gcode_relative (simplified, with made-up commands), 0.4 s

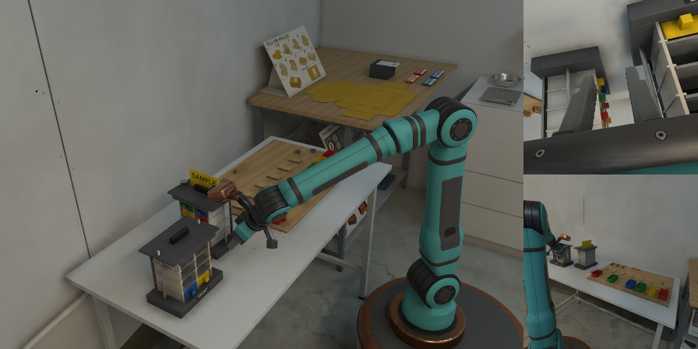R 692 207 129, 56 -20 -80, 36 93 1, 32. Base. Camera 350 1400 1045, 18 -86 -48, -98 -20 -2

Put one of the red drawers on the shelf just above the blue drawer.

G91 G1 X-37.2 Y-86.1 Z-12.0 A-0.5 B-0.8 C-0.2 S31.6
